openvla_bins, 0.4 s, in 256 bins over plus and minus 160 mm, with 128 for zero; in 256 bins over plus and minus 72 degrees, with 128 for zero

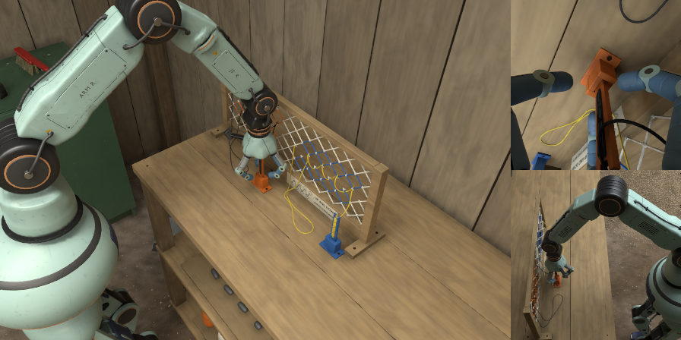R 13 10 1276, 2 73 68, 80 -43 43, 50, tips 0 -33 134, 29 16 133, -28 16 133. Base. Camera 1742, -1 -74 -68

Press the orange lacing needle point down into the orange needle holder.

128 118 119 128 128 128 79 128 128 130 126 127 127 130 127 127 128 128 128
